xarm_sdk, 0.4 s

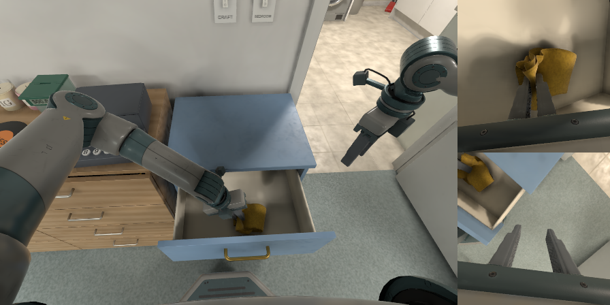R 439 -359 929, 0 0 -100, 53 -85 0, 48. L 395 -60 641, 0 -37 -93, 1 -93 37, 10. Base. Head -3 53. Camera 129 -6 1379, 60 -3 -80, -6 -100 0
right.set_servo_cartesian([439.4, -358.8, 929.2, 179.9, -0.1, 31.8])
right.set_gripper_position(321)
left.set_servo_cartesian([394.6, -59.6, 641.0, 158.5, -0.1, 0.4])
left.set_gripper_position(64)
base.move(0.0, 0.0, 0.0)
head.move(-3.3, 52.7)

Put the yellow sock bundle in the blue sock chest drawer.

right.set_servo_cartesian([439.4, -358.9, 929.1, 179.9, -0.2, 31.8])
left.set_servo_cartesian([394.7, -58.2, 642.8, 159.1, -0.1, 0.4])
left.set_gripper_position(130)
base.move(0.0, -0.1, 0.0)
head.move(-3.2, 52.7)
